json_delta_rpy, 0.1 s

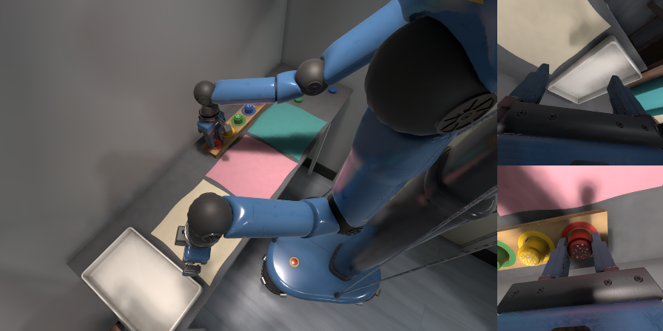R 562 80 44, 0 0 -100, 0 100 0, 37. L 311 444 158, 27 19 -95, -56 83 0, 94. Base. Camera 107 490 748, 33 -46 -83, -82 -58 -1

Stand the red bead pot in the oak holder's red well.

{"right": {"grip": 0.62}}
